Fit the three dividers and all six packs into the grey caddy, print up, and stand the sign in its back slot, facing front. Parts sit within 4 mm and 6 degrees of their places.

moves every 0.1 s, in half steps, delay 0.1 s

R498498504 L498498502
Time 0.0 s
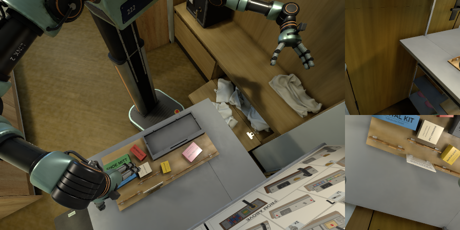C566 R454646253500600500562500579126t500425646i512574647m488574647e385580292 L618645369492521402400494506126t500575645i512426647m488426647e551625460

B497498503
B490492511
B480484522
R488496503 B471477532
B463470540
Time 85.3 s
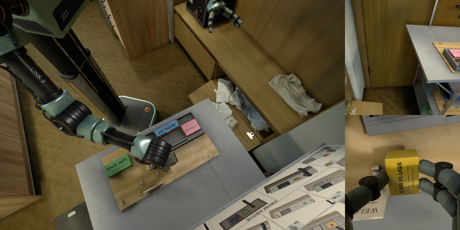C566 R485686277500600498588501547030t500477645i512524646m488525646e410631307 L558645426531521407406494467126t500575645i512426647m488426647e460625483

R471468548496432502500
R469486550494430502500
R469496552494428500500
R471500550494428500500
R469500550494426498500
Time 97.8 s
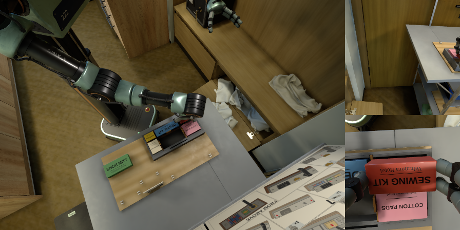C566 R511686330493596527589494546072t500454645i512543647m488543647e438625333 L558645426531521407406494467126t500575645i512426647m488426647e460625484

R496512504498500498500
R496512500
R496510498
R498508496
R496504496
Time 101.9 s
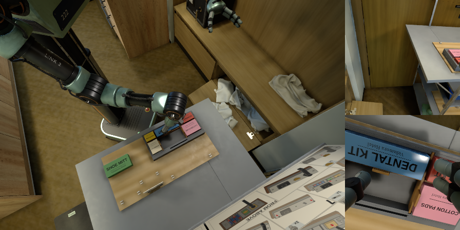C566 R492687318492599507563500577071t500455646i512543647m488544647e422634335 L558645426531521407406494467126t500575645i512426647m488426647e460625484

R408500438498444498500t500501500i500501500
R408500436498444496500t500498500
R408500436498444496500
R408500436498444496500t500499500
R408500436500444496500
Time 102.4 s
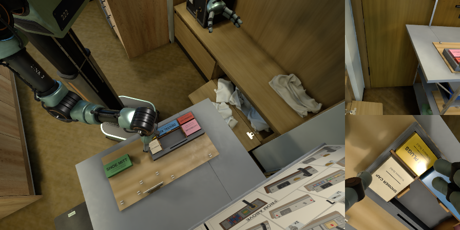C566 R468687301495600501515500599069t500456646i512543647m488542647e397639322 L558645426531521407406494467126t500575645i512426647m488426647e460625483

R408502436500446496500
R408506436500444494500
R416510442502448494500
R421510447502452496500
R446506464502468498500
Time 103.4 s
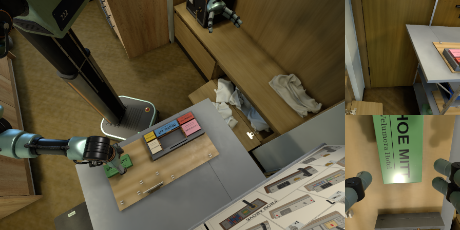C566 R438690280500600501453500588070t500456646i512543647m488542647e360615287 L558645426531521407406494467126t500575645i512426647m488426647e460625483

hold
hold
R498500500
hold
hold
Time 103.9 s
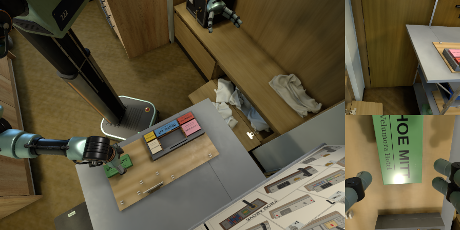C566 R438691280500600501454500589070t500456646i512543647m488542647e360615287 L558645426531521407406494467126t500575645i512426647m488426647e460625483

hold
R500510500
R500520500498500500500
R500524500
R500522500
R498520502
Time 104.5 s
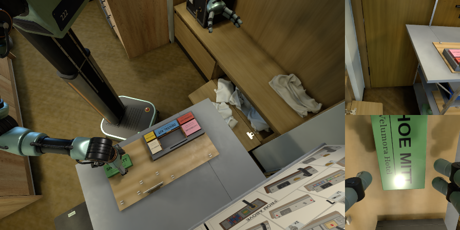C566 R438695279500600500454500589070t500456646i512543647m488542647e361618290 L558645426531521407406494467126t500575645i512426647m488426647e460625483

R498514502500500500500
R498510500
R498506500
hold
R498500500
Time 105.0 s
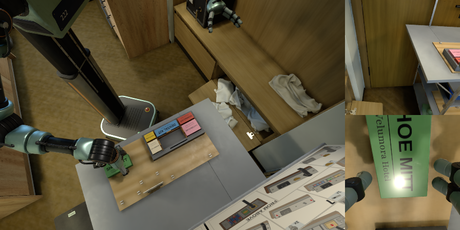C566 R438699279500600500453500589070t500456646i512543647m488542647e362621293 L558645426531521407406494467126t500575645i512426647m488426647e460625483

hold
hold
R498498502
hold
R498498502
hold
R498498502
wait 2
Rt500504500i500496500m500496500
Rt500505500i500495500m500495500
Rt500505500
Rt500505500i500495500m500495500
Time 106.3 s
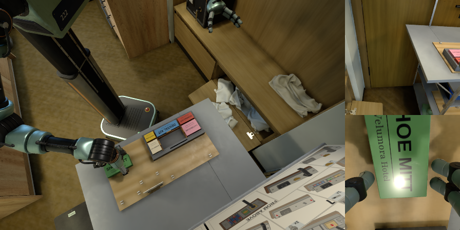C566 R438699280500600500453500589061t500460646i512539647m488538647e362621294 L558645426531521407406494467126t500575645i512426647m488426647e460625483

Rt500505500i500495500m500495500
Rt500505500i500495500m500495500
Rt500500499i500495500m500499500
Rt500503499i500497499m500497499
Rt500509499i500494499m500493499
Rt500515497i500491498m500490498
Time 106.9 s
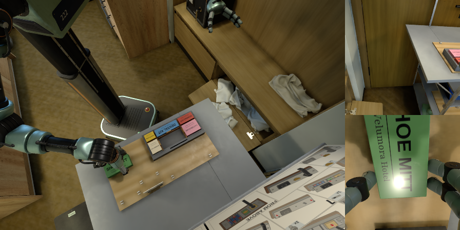C566 R438699280500600500453500589055t500462645i512535647m488535647e362621294 L558645426531521407406494467126t500575645i512426647m488426647e460625483

Rm500490498
Rt500515497i500489498m500489498
hold
Rt500514498
hold
R500496502
R502488502500506500500
R508476505500516500500
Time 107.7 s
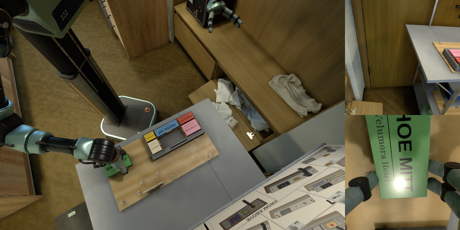C566 R438698280500600500453500589052t500465645i512534647m488534647e362621294 L558645426531521407406494467126t500575645i512426647m488426647e460625483

R519454509500536500500
R529434516500556500500
R535430518500568498500
R537442518500574498500
R537466518500574500500
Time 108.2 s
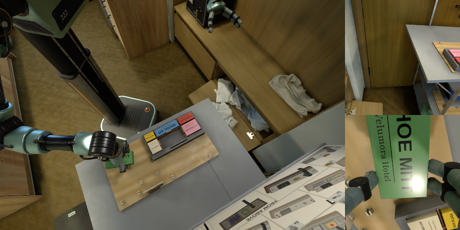C566 R446684283501600500498500600052t500465645i512534647m488534647e367621290 L558645426531521407406494467126t500575645i512426647m488426647e460625483

R537486518500574500500
R537496520500574500500
R537498520500574498500
R537498520498572498500
R539498519498574500500
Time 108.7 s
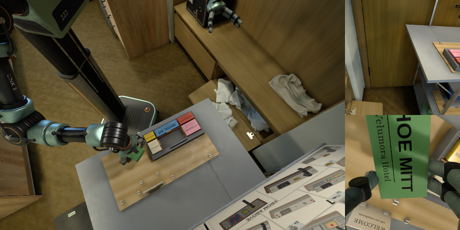C566 R456681288501600499563500577052t500465645i512534647m488534647e378631301 L558645426531521407406494467126t500575645i512426647m488426647e460625483

R539498519500574500500
R539498521500574498500
R537498518498574498500
R537498518498574500500
R537498518498574500500
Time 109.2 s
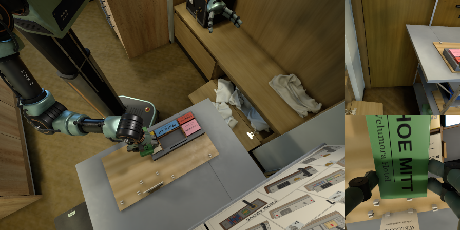C566 R467681293500600498598500518052t500465645i512534647m488534647e392637312 L558645426531521407406494467126t500575645i512426647m488426647e460625483

R537498518498572500500
R537498518498572500500
R539498519500574500500
R537502518500574500500
R537506518498572500500
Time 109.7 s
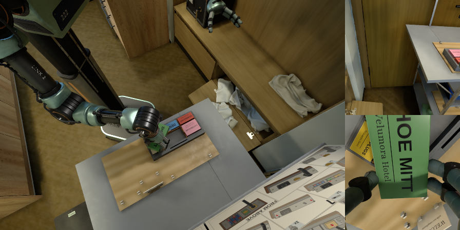C566 R478681298498600497587501451052t500465645i512534647m488534647e405638321 L558645426531521407406494467126t500575645i512426647m488426647e460625483

R535508518498570500500
R531510516498564500500
R521508509500544498500
R512504507500524498500
R502500502500510500500
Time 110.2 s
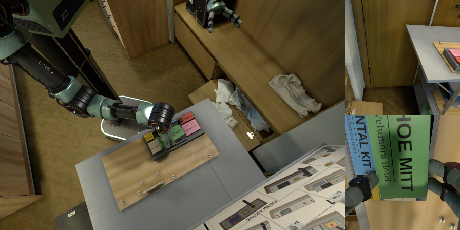C566 R487684302496600498549500413052t500465645i512534647m488534647e413637325 L558645426531521407406494467126t500575645i512426647m488426647e460625483

hold
hold
hold
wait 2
R496498496
hold
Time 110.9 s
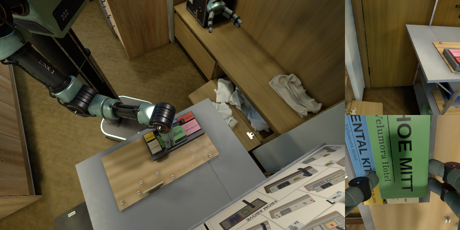C566 R487684302496600498547500412052t500465645i512534647m488534647e413637325 L558645426531521407406494467126t500575645i512426647m488426647e460625483

hold
hold
R498504504
R500508506
R500508504
R500506502
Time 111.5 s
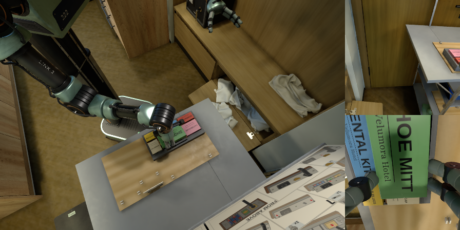C566 R487686303496600498547500412052t500465645i512534647m488534647e413637326 L558645426531521407406494467126t500575645i512426647m488426647e460625483

R500504502
R500502502
R498506502502502496500
R494510502505502492500
R494512500
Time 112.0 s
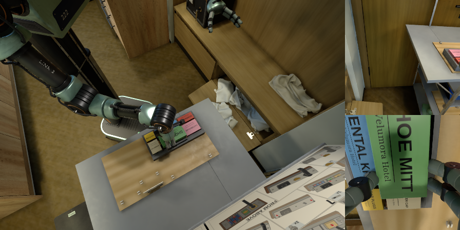C566 R488687303497600499546500411052t500465645i512534647m488534647e413637326 L558645426531521407406494467126t500575645i512426647m488426647e460625483

R496512502
R500512502498500506500
R502510502493500514500
R504508502493498514500
R502506502495498510500
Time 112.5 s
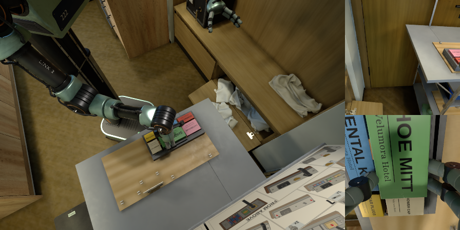C566 R487691304494600498546501411052t500465645i512534647m488534647e414637327 L558645426531521407406494467126t500575645i512426647m488426647e460625483

hold
R498500500498500500500
R498498500
hold
Rt500510498i500492499m500492499
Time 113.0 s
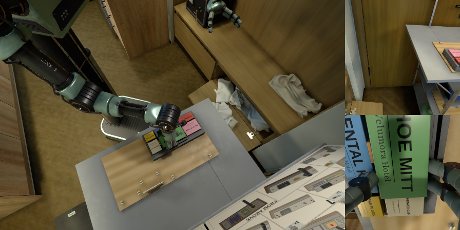C566 R488692304490599495547500412052t500465645i512534647m488534647e417636329 L558645426531521407406494467126t500575645i512426647m488426647e460625483

Rt500504500i500497500m500497500
Rt500499500i500501500m500501500
Rt500498500i500502500m500502500
Rt500497500i500503500m500503500
Rt500496500i500504500m500504500
Rt500496500i500504500m500504500
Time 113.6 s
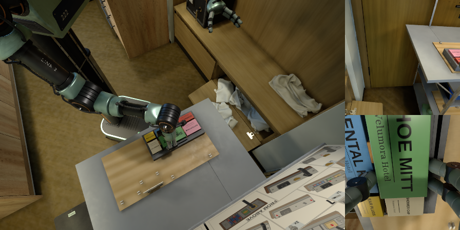C566 R488692304490599495547500412058t500462646i512537647m488537647e417636329 L558645426531521407406494467126t500575645i512426647m488426647e460625483

hold
hold
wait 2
R496496500t500508500i500492500m500492500
R496492500t500512500i500488500m500488500
R496482498t500512500i500488500m500488500
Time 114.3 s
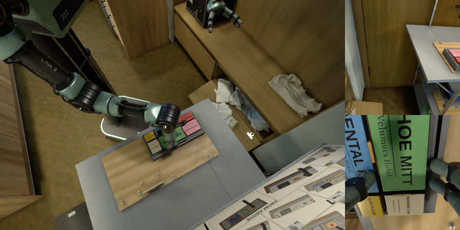C566 R488692304490599495547500412057t500462646i512537647m488537647e417636329 L558645426531521407406494467126t500575645i512426647m488426647e460625483

R496474494502500498500t500512500i500488500m500488500
R495468484505502492500t500513500i500487500m500487500
R490468471507502486500t500506500i500495500m500495500
R483476455509502479500t500505499i500496499m500496499
R478486442512500473500t500504500i500496500m500496500
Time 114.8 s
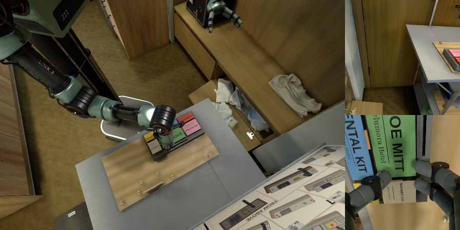C566 R486684298500600500546500411025t500479646i512521647m488521647e410636320 L558645426531520407406494467126t500575645i512426647m488426647e460625483

R476494434514500469500t500504499i500496499m500496499
R477498430514502465500t500508497i500493498m500493498
R477500430514502465500t500502500i500499500m500499500
R476500432514502465500t500504499i500497499m500497499
R476500432516502465500t500498501i500501501m500501501
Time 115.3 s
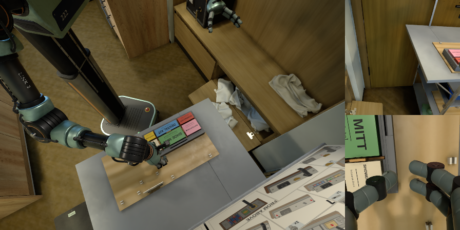C566 R481684280530595512544497410013t500485644i512516646m488516646e387629296 L558645426531521407406494467126t500575645i512426647m488426647e460625483

R476500432516502463500t500497501m500500501
R476500432514502463500t500497501
R476500432514502465500
R476500434512502465500
R478500438512502467500
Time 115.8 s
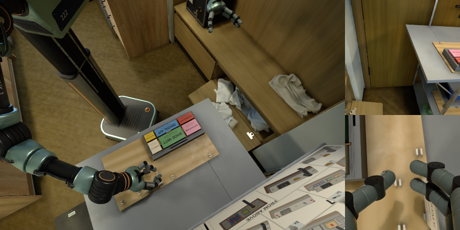C566 R476684262559577523542495409016t500483645i512516646m488516647e373615283 L558645426531521407406494467126t500575645i512426647m488426647e460625483

R481500447510502473500
R489500461507500478500
R493498480505500486500
R497498492503500492500
hold
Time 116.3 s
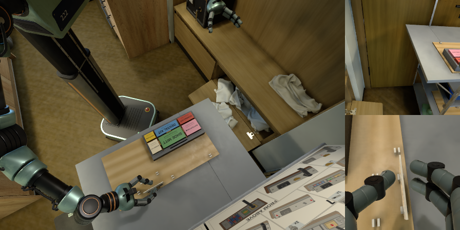C566 R473684252571564527540494409016t500483645i512516646m488516647e374614282 L558645426531521407406494467126t500575645i512426647m488426647e460625483

hold
hold
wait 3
R498496504
hold
hold
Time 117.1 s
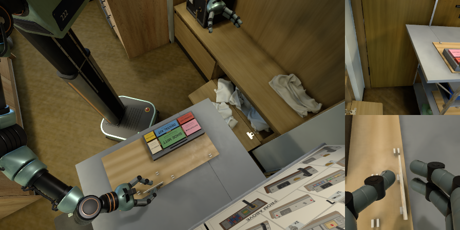C566 R473684252572564527540494409016t500483645i512516646m488516647e374614282 L558645426531521407406494467126t500575645i512426647m488426647e460625483

R498498502
hold
R498500502
R498514502
R498526502
R498532502
R500532502
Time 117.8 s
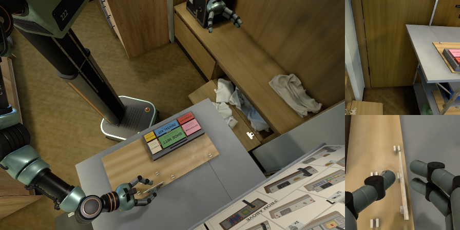C566 R473688252572564528540494409016t500483645i512516646m488516647e377617284 L558645426531521407406494467126t500575645i512426647m488426647e460625483

R498528502
R498522500
R498516502
R498510502
hold
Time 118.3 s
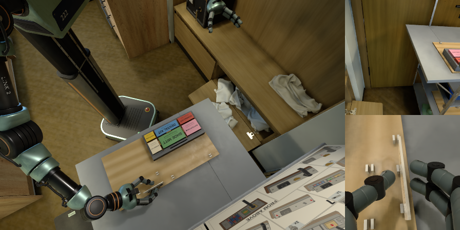C566 R473694252572564528540494409016t500483645i512516646m488516647e381620286 L558645426531521407406494467126t500575645i512426647m488426647e460625483

R498500502
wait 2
Rt500504500i500495500m500495500
hold
Rt500504500i500495500m500494500
Rt500504500i500495500m500494500
